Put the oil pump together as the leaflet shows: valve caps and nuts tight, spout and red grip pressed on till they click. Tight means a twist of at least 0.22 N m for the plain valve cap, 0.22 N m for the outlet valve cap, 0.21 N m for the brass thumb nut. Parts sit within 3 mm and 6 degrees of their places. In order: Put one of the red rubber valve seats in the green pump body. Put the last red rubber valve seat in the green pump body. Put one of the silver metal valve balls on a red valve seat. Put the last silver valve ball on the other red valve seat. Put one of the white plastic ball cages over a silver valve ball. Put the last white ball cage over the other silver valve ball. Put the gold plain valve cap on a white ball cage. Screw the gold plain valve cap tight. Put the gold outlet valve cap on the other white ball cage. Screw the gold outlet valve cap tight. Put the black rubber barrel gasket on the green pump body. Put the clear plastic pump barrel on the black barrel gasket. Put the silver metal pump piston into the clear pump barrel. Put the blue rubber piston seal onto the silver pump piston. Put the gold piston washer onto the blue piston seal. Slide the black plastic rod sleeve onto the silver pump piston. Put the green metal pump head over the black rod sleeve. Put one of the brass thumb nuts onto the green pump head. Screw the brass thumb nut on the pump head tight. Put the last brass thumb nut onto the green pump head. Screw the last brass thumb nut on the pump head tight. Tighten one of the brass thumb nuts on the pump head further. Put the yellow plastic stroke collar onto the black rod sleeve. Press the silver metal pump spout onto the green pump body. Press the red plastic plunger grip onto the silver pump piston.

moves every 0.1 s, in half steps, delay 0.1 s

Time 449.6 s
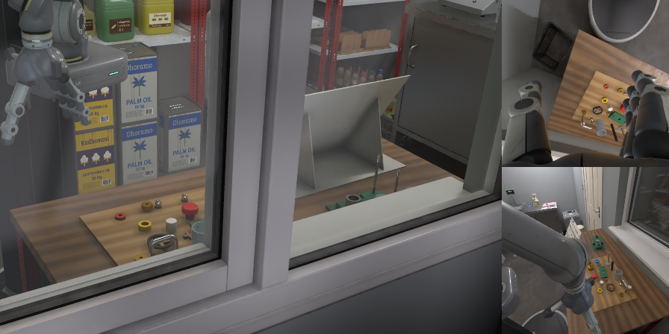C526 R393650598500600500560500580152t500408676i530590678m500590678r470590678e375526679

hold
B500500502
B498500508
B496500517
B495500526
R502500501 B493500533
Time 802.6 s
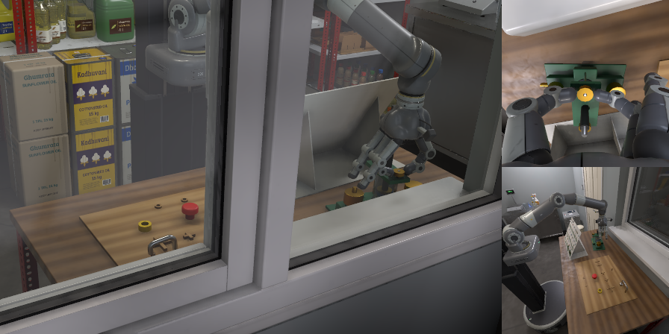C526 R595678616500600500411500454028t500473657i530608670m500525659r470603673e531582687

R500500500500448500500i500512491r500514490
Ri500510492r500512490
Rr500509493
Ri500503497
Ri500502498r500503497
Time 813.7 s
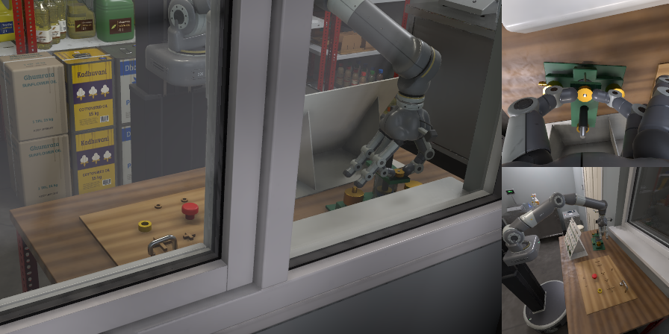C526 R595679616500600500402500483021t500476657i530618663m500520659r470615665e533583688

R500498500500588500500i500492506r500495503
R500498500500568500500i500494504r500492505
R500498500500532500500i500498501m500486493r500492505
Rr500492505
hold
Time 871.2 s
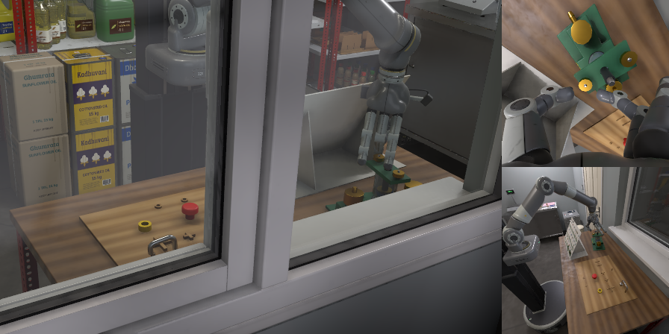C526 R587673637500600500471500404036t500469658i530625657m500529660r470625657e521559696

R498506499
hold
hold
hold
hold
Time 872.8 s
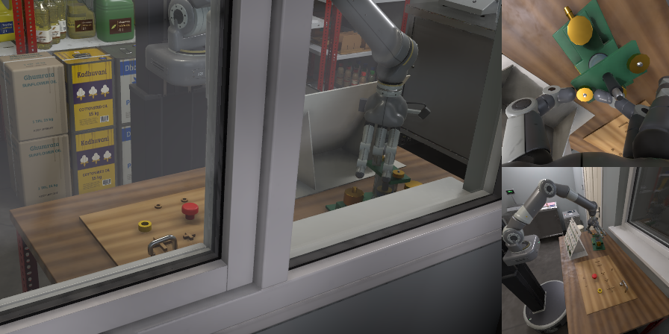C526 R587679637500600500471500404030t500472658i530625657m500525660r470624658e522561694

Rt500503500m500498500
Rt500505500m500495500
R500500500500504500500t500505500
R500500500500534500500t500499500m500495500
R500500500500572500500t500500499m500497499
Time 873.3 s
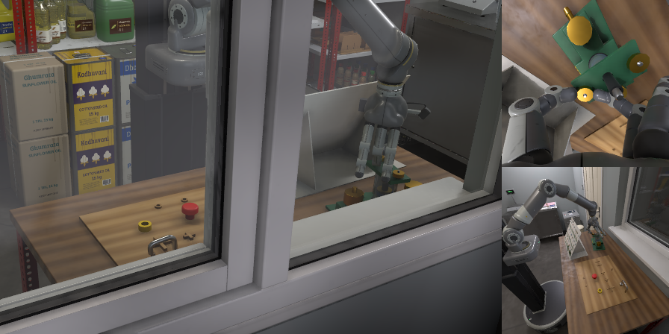C526 R587679637500600500461500408025t500474659i530624658m500522660r470625657e523561695

R500500500500592500500t500508495i500498502m500487493r500495504
R500500500500596500500t500515492i500494505m500478487r500493506
R500498500500596500500t500517491i500490508m500475485r500493506
R500498500500592500500i500491507r500492506
R502498501498562499500t500517492i500492506m500475486r500492506
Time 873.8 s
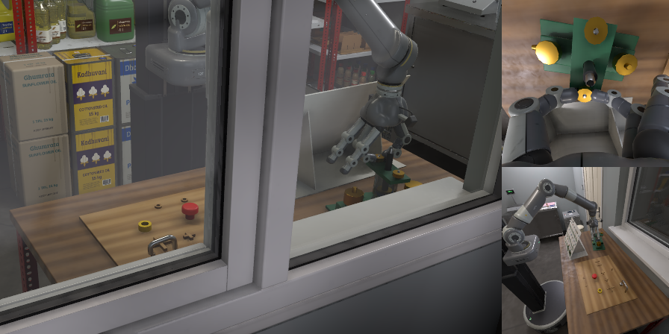C526 R587679637500600500406500465019t500477657i530617663m500519659r470618662e528562700

R500496500498524499500i500492505r500492506
Rt500516492i500492505r500492505
R500498500i500492505m500474485r500492505
Ri500492505r500492505
Ri500492504r500492505
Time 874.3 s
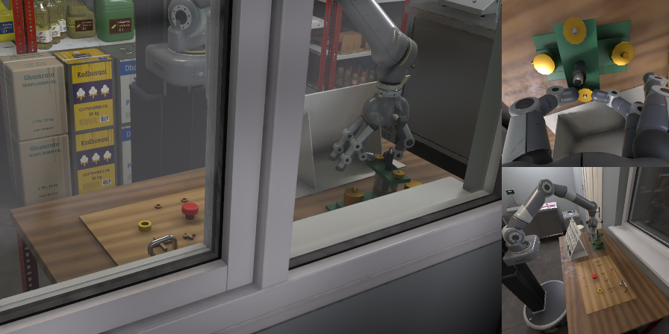C526 R587679637500600500401500483019t500477657i530604672m500520659r470605671e529562702

Rr500491504
R500496500
Ri500496502r500496502
Ri500496502r500498501
hold
hold
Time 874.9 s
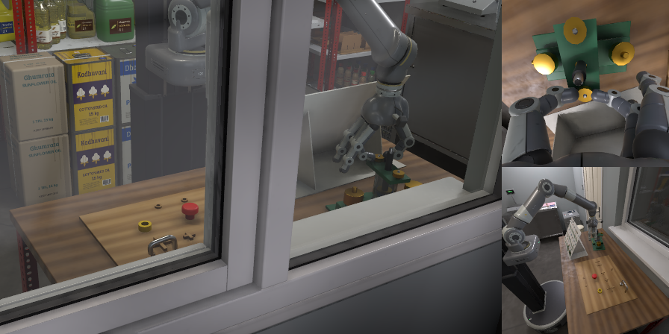C526 R587679637500600500401500483019t500477657i530596676m500520659r470596676e529562702

R500498500500532500500
R500498500500564500500
R500496500500574500500
R500498500500568500500
R500498500500542500500
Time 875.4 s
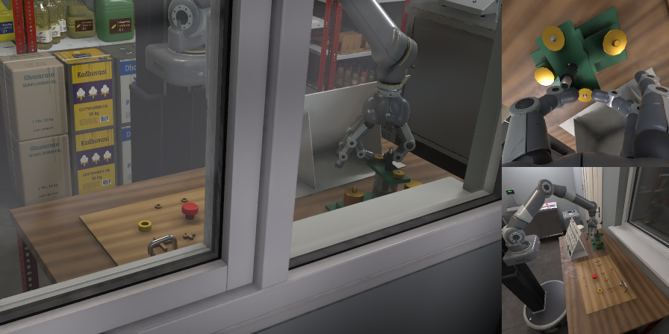C526 R587679637500600500404500527019t500477657i530595676m500520659r470595676e533563706

hold
hold
R501498498500520500500t500512494m500479489
R501498498500530500500t500504498m500492497
R500498500500482500500t500499500m500500501
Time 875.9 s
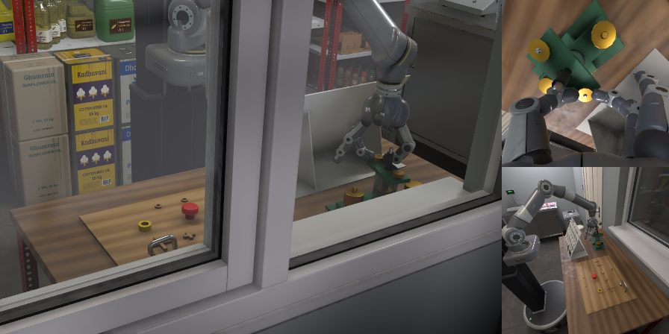C526 R587679637500600500412500547019t500477657i530595676m500520660r470595676e534564707

R500498500500424500500t500498500m500501500
R500500500500396500500t500497499m500502499
R501500498499390502500t500496500m500502499
R500500500499390502500
R500500500500392500500e471494467
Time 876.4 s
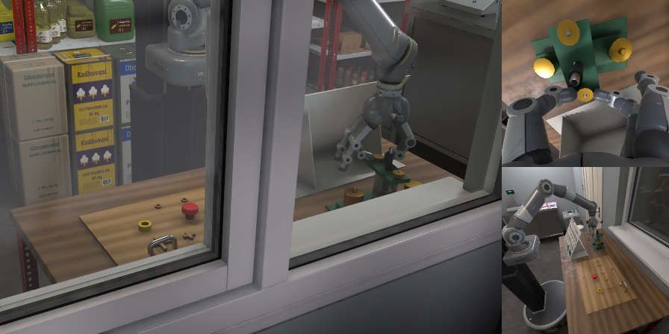C526 R587679637500600499404500471027t500473657i530595676m500524660r470595676e528562701

R498500499502392501500i500511494m500501500r500511494
R498500499502400501500i500515492m500501500r500514492
R499500502500438500500i500516491r500515492
Rt500501500i500513492r500512493
R500500500500498500500t500501500i500512491r500511493
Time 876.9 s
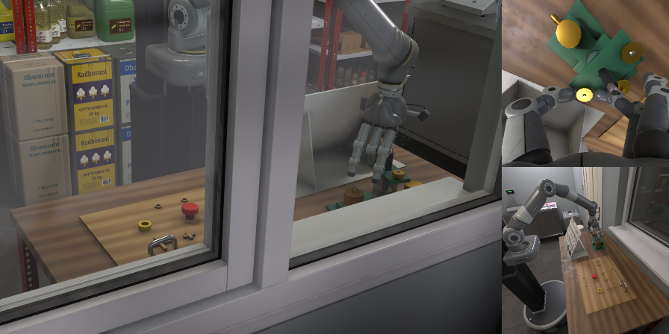C526 R587679637500600499454499411030t500472657i530610668m500525660r470609668e524561696

Ri500511492r500511492
Ri500509493r500509492
Rr500506494
Ri500502498r500504497
R500500500500490500500t500505500i500501499m500495500r500503498
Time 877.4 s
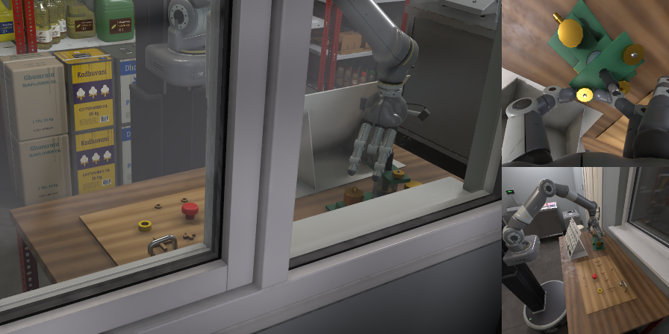C526 R587679637500600499454499411029t500473657i530624658m500525660r470622658e524561696

R500500500500470500500
R498500499500488500500m500495500
R498500499500544500500t500499500m500499500
R498500499501584498500t500505497i500500499m500490495r500498502
R500500500501594498500t500512494i500497503m500480489r500495505
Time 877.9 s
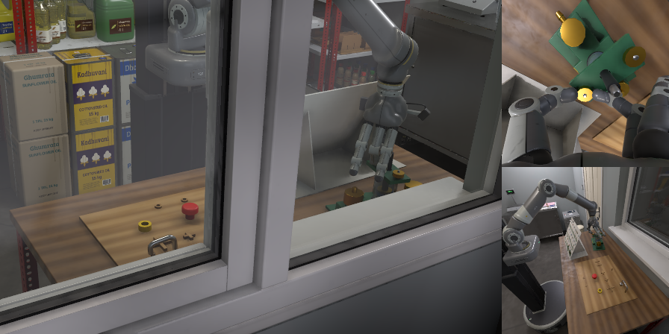C526 R587679637500600499444500417023t500475658i530622659m500522660r470625657e525561697

R500500500502596501500t500517490i500493505m500473483r500492507
R499500502502596501500t500516491i500493506m500474484r500492507
R499500504500574500500t500517492i500492506m500474484r500492506
R501498504498534499500t500516493i500492505r500492506
R501498504i500492505r500493505
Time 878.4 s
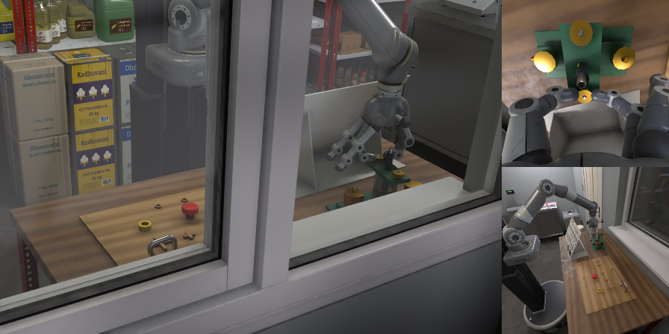C526 R587679636500600500402500479019t500477656i530614666m500520659r470615665e529563701

Ri500494504r500493505
Ri500492504m500473484r500495503
R501500504500516500500
R501500504500546500500
R501500504501568503500i500495502r500497501
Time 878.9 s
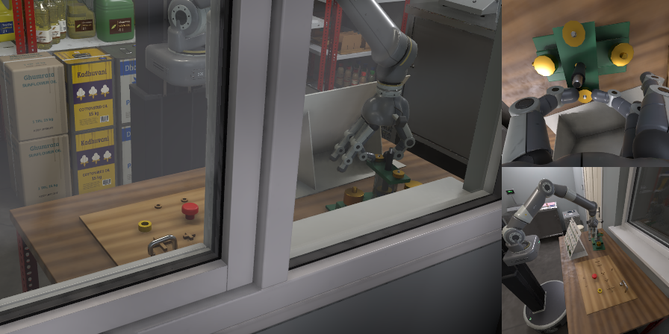C526 R587679636501600500401501488019t500478657i530601674m500520660r470606671e529563702

R501500504502574501500i500495502r500496502
R503500505500558500500r500495502
Rr500495503
R503500503499506502500r500495502
Rr500495502
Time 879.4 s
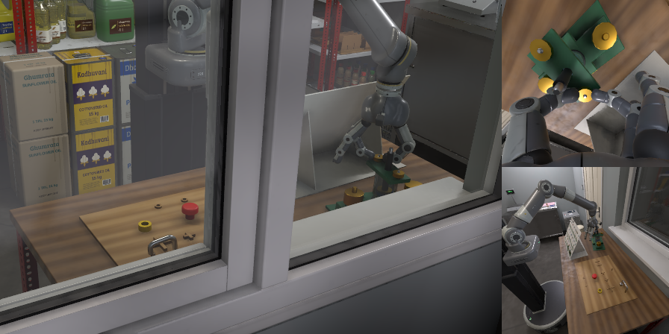C526 R587679637500600500408500538019t500478657i530595676m500520660r470600674e533564707

R501500503500500500500
hold
hold
R501500503500520500500t500508496m500485493
R501500503500530500500t500500499m500499500
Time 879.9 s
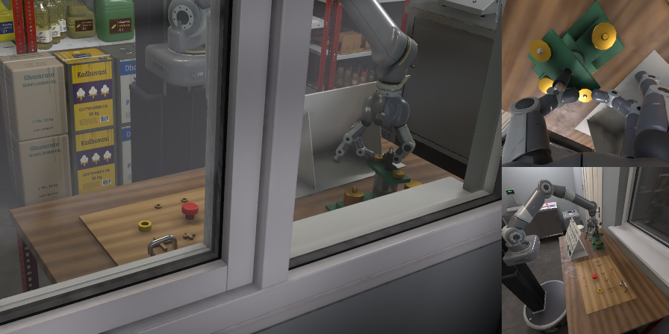C526 R587679637500600500408500538019t500478657i530595676m500520660r470595676e533564707

R503500503500482500500t500498500m500501500
R502502501500422500500t500497500m500502500
R500500500500396500500t500496500m500502499e473490468
R499500497499390502500m500502499
R501500498500390500500
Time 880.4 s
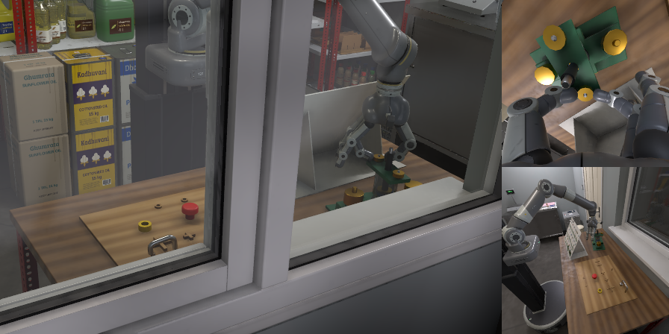C526 R587679637500600500400500492026t500474657i530595676m500524660r470595676e529562702

R500500500500392500500m500501500
R498498499500392500500i500514493r500514493
R500498500500400500500t500500501i500517491r500520489
R500500500500438500500i500517490m500501500r500522486
Ri500516489r500514490
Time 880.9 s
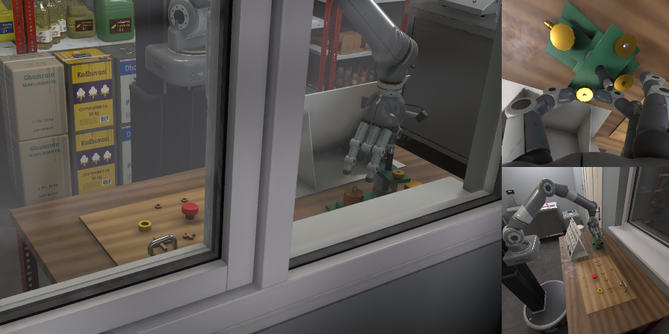C526 R587679637500600499451500413029t500473657i530608669m500524660r470610668e524561696

Ri500513490r500510492
Ri500510492r500506494
Rr500504496
hold
hold
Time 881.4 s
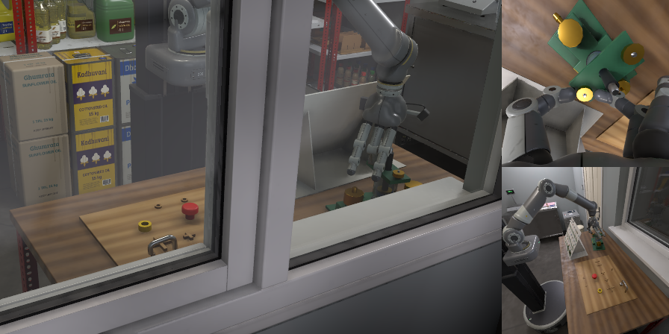C526 R587679637500600499454500411029t500473658i530624658m500525660r470623658e524561696

R500502500
hold
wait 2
Rr500501500
hold
R498500499500488500500t500505500m500496500
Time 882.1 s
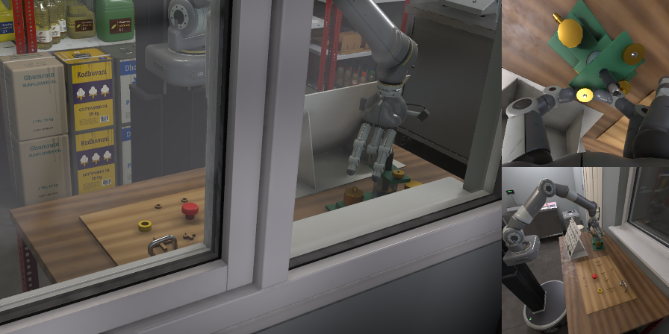C526 R587679637500600500454500411029t500473658i530624657m500525660r470625657e524561696

R498500499500468500500
R500500500500488500500m500496500
R500500500500544500500t500498500m500496500
R498500499500584500500t500502498m500496498
R498500499500596500500t500508496i500495504m500486493r500496503
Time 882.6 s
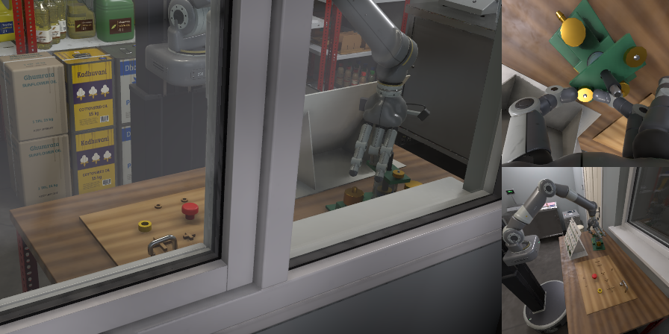C526 R587679637500600499444500417024t500475658i530624657m500522660r470625657e525562698

R500500500500596500500t500516491i500493506m500477486r500493506
R500498500500594500500t500518491i500492506m500475485r500493506
R502498501500574500500t500518491i500492506m500475486r500492506
R500498500500534500500i500492506r500492506
Ri500492505r500492506
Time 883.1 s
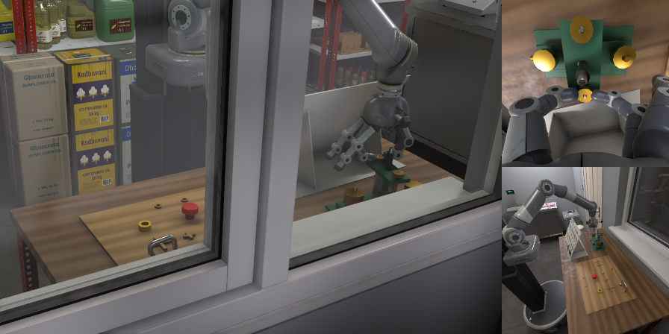C526 R587679637500600500402500479019t500477657i530616664m500519658r470617663e530563702

R500498500500500500500i500492505r500492505
Ri500492505r500492505
R500498500500518500500i500492505r500493504e498498499
R500498500500548500500i500492505r500492504
R500498500500568500500i500493504
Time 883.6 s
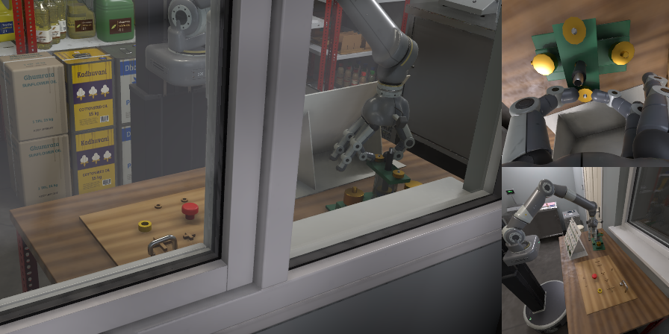C526 R587679637500600500400500492019t500477657i530603673m500520659r470604672e530563703

R500498500500574500500r500494503
R500498500500558500500r500494503
R500498500500528500500
hold
hold
